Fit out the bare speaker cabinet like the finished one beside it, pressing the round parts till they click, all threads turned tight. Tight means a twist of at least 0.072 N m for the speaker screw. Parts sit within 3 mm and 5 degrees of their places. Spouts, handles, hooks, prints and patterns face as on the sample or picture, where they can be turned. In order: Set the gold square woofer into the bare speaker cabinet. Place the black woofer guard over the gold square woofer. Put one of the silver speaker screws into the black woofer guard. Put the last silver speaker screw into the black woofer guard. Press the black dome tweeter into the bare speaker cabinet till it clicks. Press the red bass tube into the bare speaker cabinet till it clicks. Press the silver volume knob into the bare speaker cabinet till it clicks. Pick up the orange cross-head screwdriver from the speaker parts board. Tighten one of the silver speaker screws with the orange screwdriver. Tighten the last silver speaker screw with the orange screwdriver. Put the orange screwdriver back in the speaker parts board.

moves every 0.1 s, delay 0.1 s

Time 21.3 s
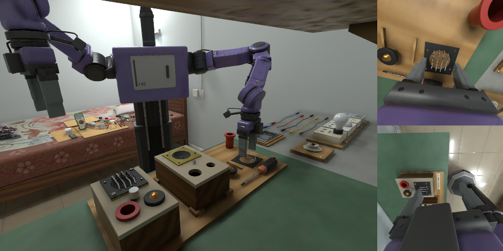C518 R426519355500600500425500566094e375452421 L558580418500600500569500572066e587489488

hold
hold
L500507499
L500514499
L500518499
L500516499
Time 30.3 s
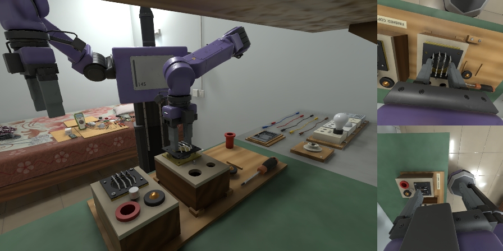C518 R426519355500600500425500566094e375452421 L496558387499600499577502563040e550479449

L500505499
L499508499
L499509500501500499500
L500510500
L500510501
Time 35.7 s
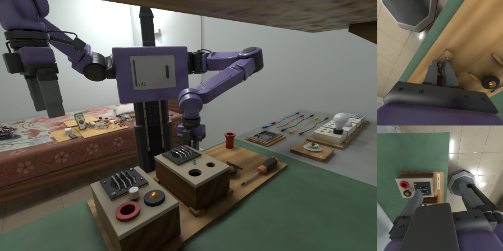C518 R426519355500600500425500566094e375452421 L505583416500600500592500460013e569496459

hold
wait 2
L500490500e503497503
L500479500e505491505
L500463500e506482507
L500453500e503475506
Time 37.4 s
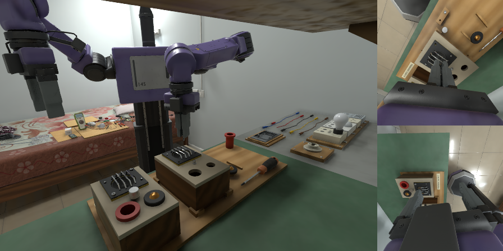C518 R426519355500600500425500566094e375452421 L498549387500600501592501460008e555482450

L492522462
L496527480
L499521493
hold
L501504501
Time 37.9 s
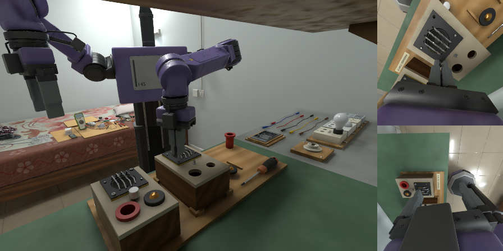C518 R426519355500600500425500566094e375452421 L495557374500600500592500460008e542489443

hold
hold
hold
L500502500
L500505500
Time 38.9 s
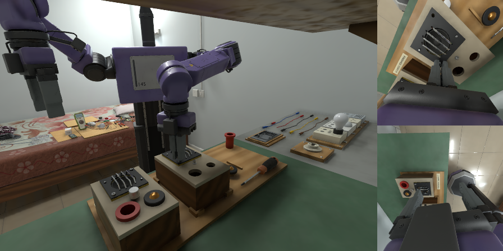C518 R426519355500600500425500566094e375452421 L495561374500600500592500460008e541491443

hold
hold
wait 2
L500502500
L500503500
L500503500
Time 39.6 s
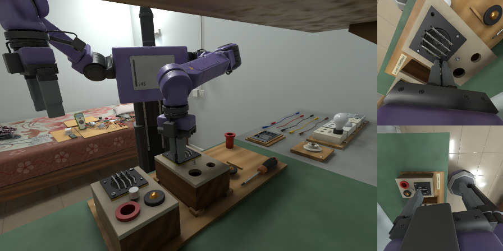C518 R426519355500600500425500566094e375452421 L495563374500600500592500460008e541493443

hold
L500501500
L500501500500500500510
L500501500500500500505
hold
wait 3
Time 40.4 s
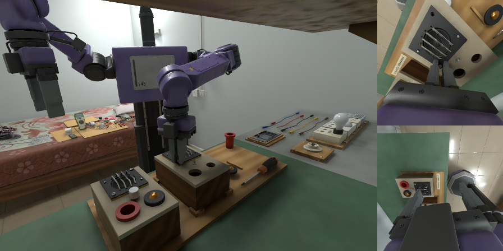C518 R426519355500600500425500566094e375452421 L495563374500600500592500460013e541493443

hold
hold
L500490501
L501480503
L505472515
L509472531e531478517
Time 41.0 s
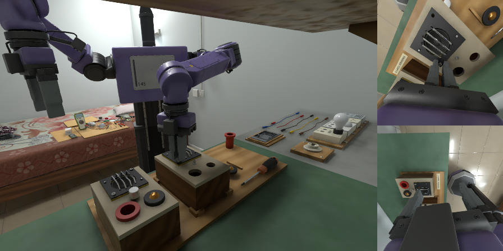C518 R426519355500600500425500566094e375452421 L495558375500600500591500460013e543490444

L515482548e545482526
L518494560e550487532
L519507565e549493535
L519516566501500500505
L518525563
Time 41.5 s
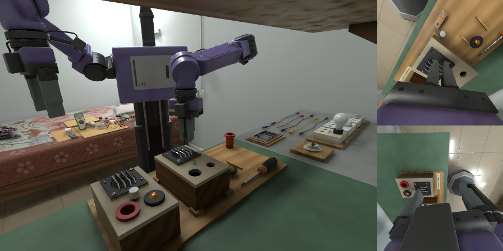C518 R426519355500600500425500566094e375452421 L503556398500600499592500460015e563484455

L517533560
L514543553e528517527
L512550544e521525520
L508547529e512526511
L504539516
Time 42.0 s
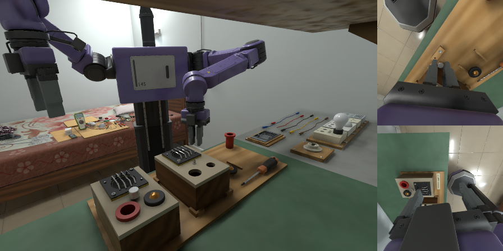C518 R426519355500600500425500566094e375452421 L509571418500600500592500460018e573489464

L501524507
hold
hold
hold
hold
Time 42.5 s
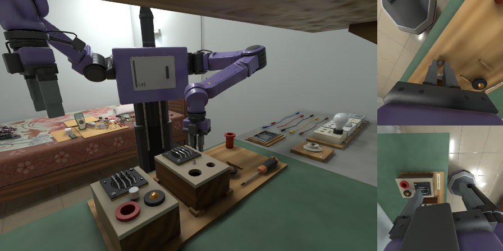C518 R426519355500600500425500566094e375453421 L510579420500600500592500460018e574494465

L500505499
L499509499
L499511499500500501500
L499510500
hold
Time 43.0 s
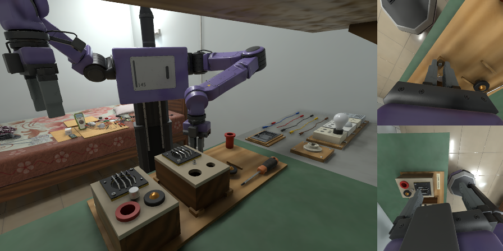C518 R426519355500600500425500566094e375453421 L510582420499600500592501460018e574495465

L500503500
L500501500
hold
hold
L500500500500500500482
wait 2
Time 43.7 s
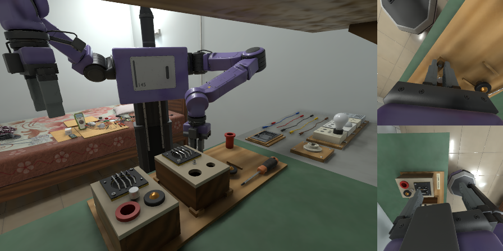C518 R426519355500600500425500566094e375453421 L510583420499600500592501460009e574496465

hold
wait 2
L500491500
L500480500e503491504
L498464496e500483502
L494454490e497477499
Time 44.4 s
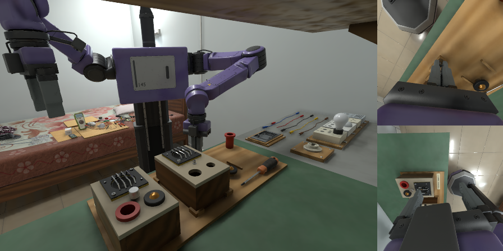C518 R426519355500600500425500566094e375452421 L510578420499600500592501460008e574493466

L489449480e490476491
L483450470
L477457460
L475466455
L477482460e471495474
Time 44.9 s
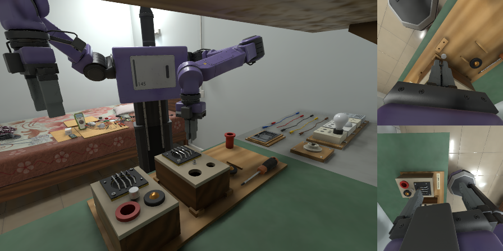C518 R426519355500600500425500566094e375452421 L504560409499600500592501460008e569485461

L483496470e478504480
L490503483
hold
hold
hold
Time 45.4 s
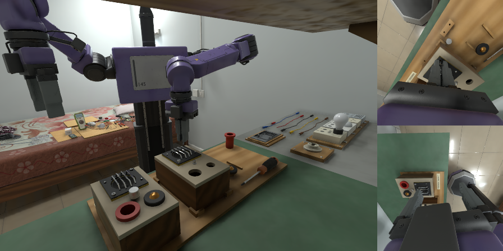C518 R426519355500600500425500566094e375452421 L497557400499600500592501460008e560484453

hold
hold
L500503500
L501506500
L500508500
L500509500
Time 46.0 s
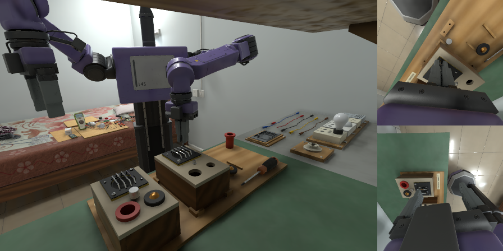C518 R426519355500600500425500566094e375452421 L497559399499600500592501460008e560485453

L500509500
L500510500
hold
hold
hold
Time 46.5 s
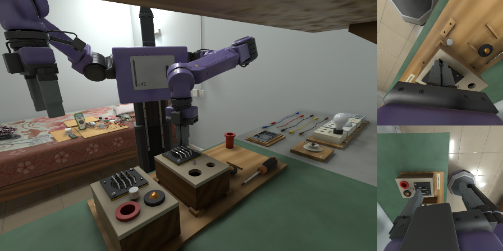C518 R426519355500600500425500566094e375452421 L497562399499600500592501460008e560486453

hold
L500502501
L500504501
hold
L500502500
hold
L500501500500500501510
L500501500500500501505
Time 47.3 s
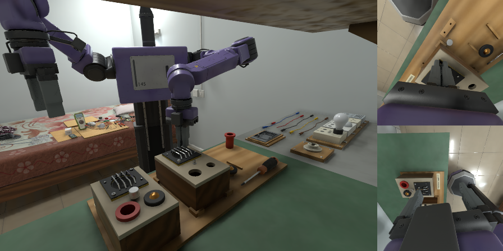C518 R426519355500600500425500566094e375452421 L497563400499600500591501460008e560487453

hold
L500500500500500500500
hold
hold
L500491500
L503483500e503495503
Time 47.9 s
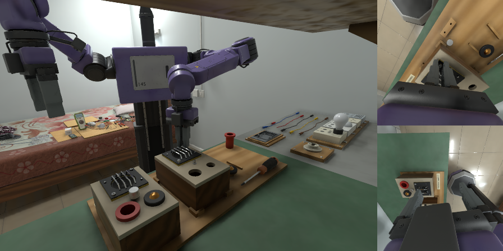C518 R426519355500600500425500566094e375452421 L497563400499600500592501460013e560487453

L516481498500505500500
L533487497500510500500
L550500494500515500500
L559511493500517500540e525516521
L562521493500518499540e523522520
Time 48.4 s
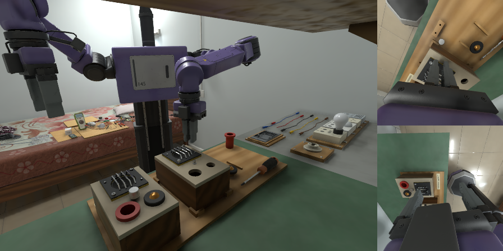C518 R426519355500600500425500566094e375452421 L506558398499600500587501452013e565486457

L562527493500519499536e521524520
L558532494500519499500e517523518
Re499501500 L552536494500518499500e513524514
L539535496499515499500e508522510
L525530497499511499500e503518504
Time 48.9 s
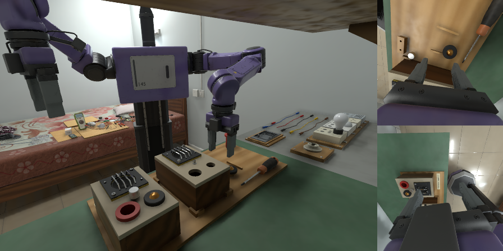C518 R426519355500600500425500566094e374453421 L533571394499600501570501428060e574498465

L512519499499507500500
L504509500500503500500
L500502500
hold
hold
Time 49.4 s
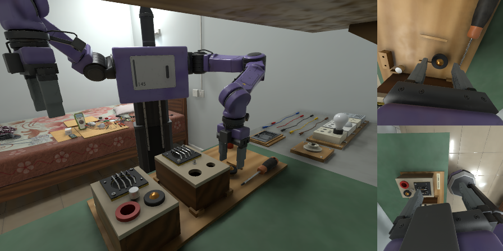C518 R426519355500600500425500566094e374453421 L537577393499600500564501423060e574501466

hold
L499507500
L499514499
L499518500500500499500
L499516499
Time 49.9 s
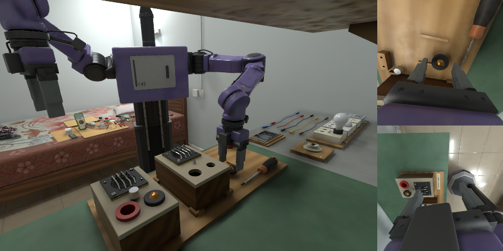C518 R426519355500600500425500566094e374453421 L537580393499600500564501423060e574501465

L499511500
hold
hold
hold
L500500500500500500460
L500500500500500500460
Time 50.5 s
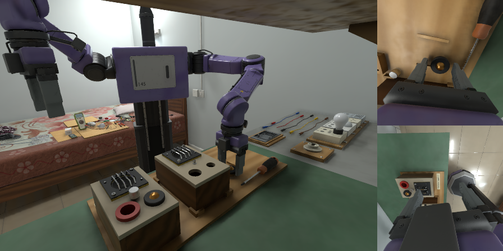C518 R426519355500600500425500566094e375453421 L537583393500600500564500423060e573503464

L500500500500500500460
L500500500500500500490
L500500500500500500490
L500500500500500500490
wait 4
L500491500
L499481499e502494502
L497465496e501487500
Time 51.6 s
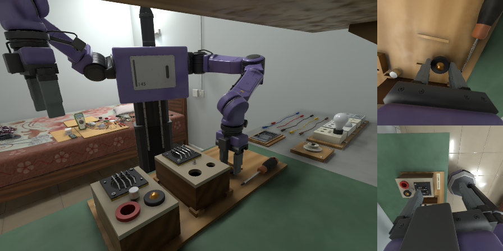C518 R426519355500600500425500566094e375453421 L537582393500600500564500423044e573503464

L492455492e498482496
L487449485e492478490
L481449478
L475454471
L470462466
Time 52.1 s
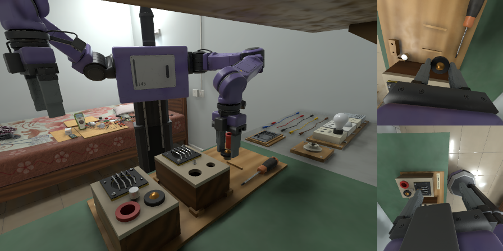C518 R426519355500600500425500566094e374452421 L531562386500600500564500423044e569493460

L467475462e463493468
L467488462
L474502470
L484512481
L493512491
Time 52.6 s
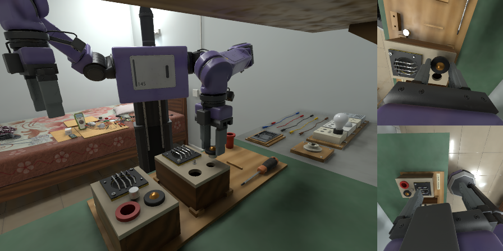C518 R426520355500600500425500566094e374452421 L518557373500600501564500423044e554493448

hold
hold
hold
hold
L500503500
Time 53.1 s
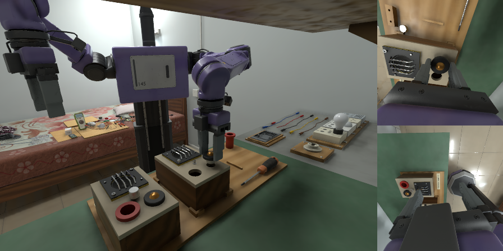C518 R426519355500600500425500566094e374452421 L518559372500600500564500423044e553494448

L501505501
L501508501
L500508501
L500509500
L500510500
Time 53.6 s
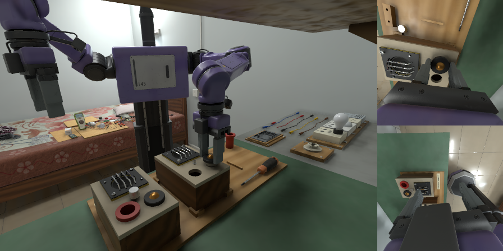C518 R426519355500600500425500566094e374452421 L518561372500600500564500423044e553495448

L500512500
L500512500
L500511500
L500510500e500508501
L500513501
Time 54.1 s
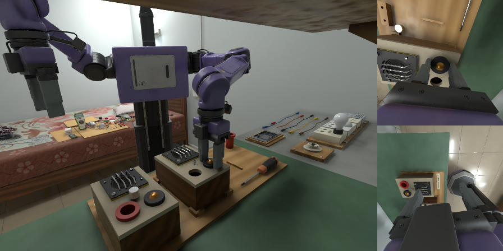C518 R426519355500600500425500566094e374452421 L518565372500600500564500423044e553496447

L500516500
L500517500
hold
hold
hold
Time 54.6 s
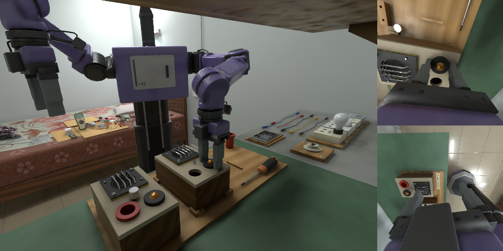C518 R426519356500600500425501566094e374452421 L518565372501600499564499423044e552497447

L500511501
L500506501
L500502501
L500498501
L500497501
hold
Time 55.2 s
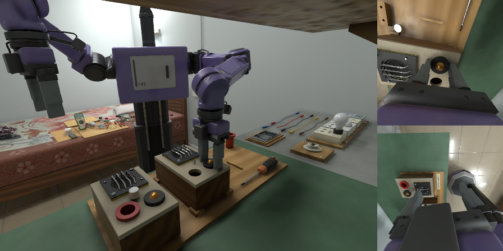C518 R426519355500600500425500566094e374453421 L518565372501600499564499423044e553497448

hold
hold
L500497501501500501510
L500497501501500501509
L500498501
hold
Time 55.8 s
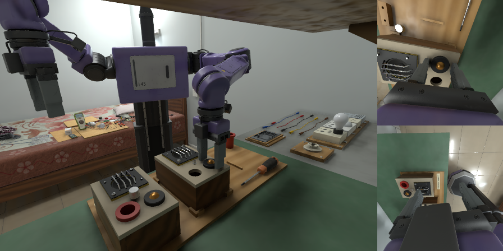C518 R426519355500600500425500566094e375452421 L518564373500600500564500423053e553496448

hold
hold
hold
hold
L500490500
L501481502
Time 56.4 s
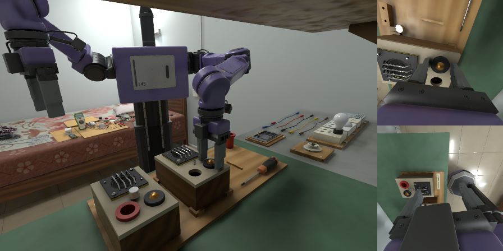C518 R426519355500600500425500566094e374453421 L518564373500600501564500423053e553496448

L505476513e516488511
L510480528500499500500e529487521
L516487544500498500500e541489532
L520495556500497500500e547490542
L522501563500496500500e546493546
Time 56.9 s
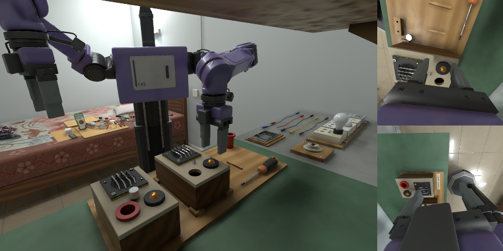C518 R426519355500600500425500566094e375453421 L523557384500600499565499424053e565491456

L523505566501496500500e544497551
L523506567501496500500
L523508567501496500500
L522509566501496500500
L522510566501496500509e526505560
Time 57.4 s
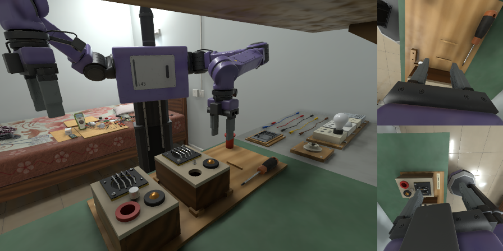C518 R426519355500600500425500566094e374452421 L533559411500600499569499428053e583490478

L522512566501497500500e523510565
L522513566501497500500e517513566
L522515565501497500500
L521516562501496500500
L517517551
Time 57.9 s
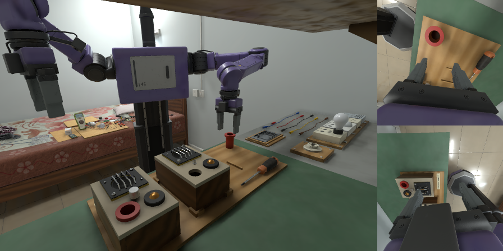C518 R426519355500600500425500566094e375453421 L544564438500600499573499431062e591494506

L512516537501498500500
L507512521
L503506509501499500500
hold
hold
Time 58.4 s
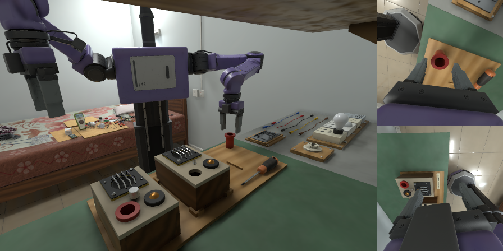C518 R426519355500600500425500566094e375453421 L547568447500600500574500433062e591497517

hold
L500506500
L500512500
L500515500
L500513500
L500508500
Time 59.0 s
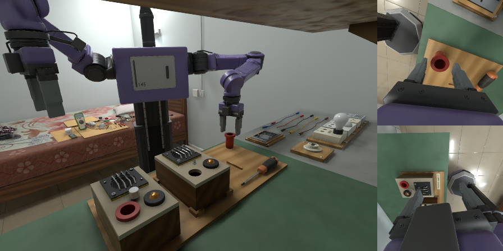C518 R426519355500600500425500566094e375453421 L547572447500600500574500433062e591498516

hold
hold
hold
L500500500500500500460
L500500500500500500460
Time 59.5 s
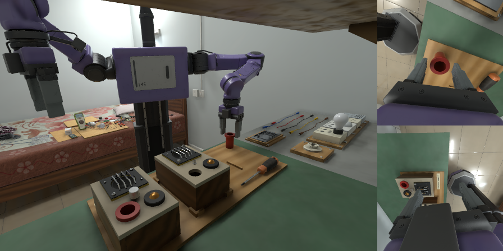C518 R426519355500600500425500566094e375453421 L547574447500600500574500433054e591498516

L500500500500500500460
L500500500500500500490
L500500500500500500490
L500500500500500500490
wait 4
L500491500
L499481498
L494472488
L489470475
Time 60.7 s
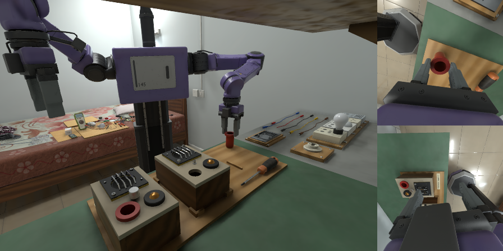C518 R426519355500600500425500566094e375453421 L547570447500600500574500433046e591497516

L482471459
L478474449e496485439
L475476443e492485436
L473478442e487487437
L473479441
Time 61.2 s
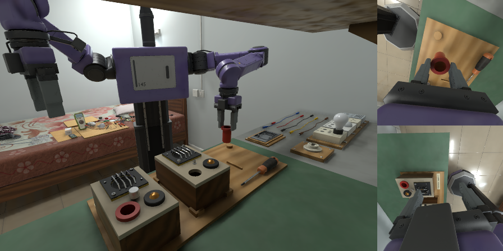C518 R426519355500600500425500566094e375453421 L540560431501600501574500433046e589491497

L473480440
L474481440
L473481439e469490446
L473482439e466492450
L473483440e462496451
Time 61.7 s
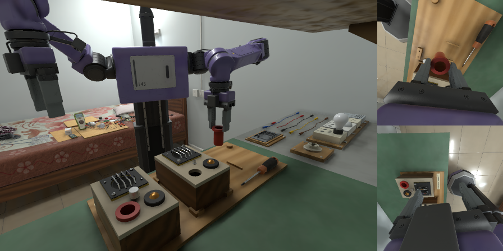C518 R426519355500600500425500566094e374453421 L528551407501600501574500433046e578485472

L474484440e458496454
L474484439e453499455
L474486439e448502457
L474488439e441505458
L476495442e438511463
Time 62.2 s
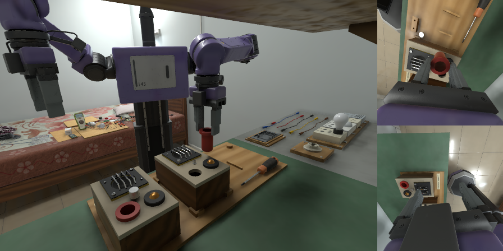C518 R426519355500600500425500566094e375453421 L514544379500600501574501433046e554485449

L479504449
L486515466
L494522483
L500518494
hold
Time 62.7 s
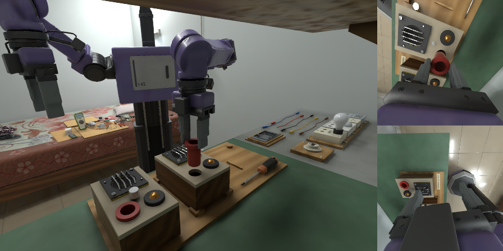C518 R426520355500600500425500566094e375453421 L506547363500600501574500433046e536490441

L502503500
hold
hold
hold
L500503500
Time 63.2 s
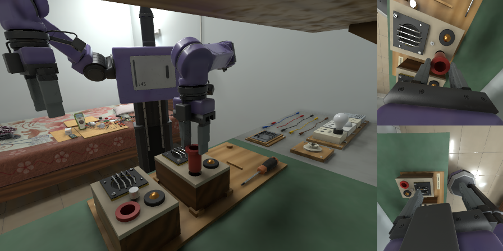C518 R426519355500600500425500566094e375453421 L506549363500600500574500433046e536490442

L500505500500500499500
L500508500
L500509500
L500514500
L500518500
